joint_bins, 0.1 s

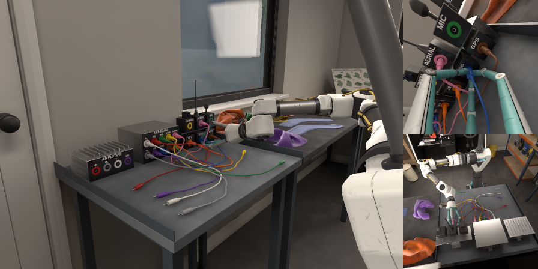R joints 142 69 -119 109 -144 37 70, 837 -335 23, 94 4 -34, -34 -2 -94, 3, tips 0 -12 194, 2 5 199, -4 5 199. Torso joints 97. Base. Camera 88 522 357, 64 -72 -26, -75 -66 0

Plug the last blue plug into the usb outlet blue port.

128 128 128 128 128 128 128 99 128 128 128 128 128 128 128 128 128 128 128 128 128
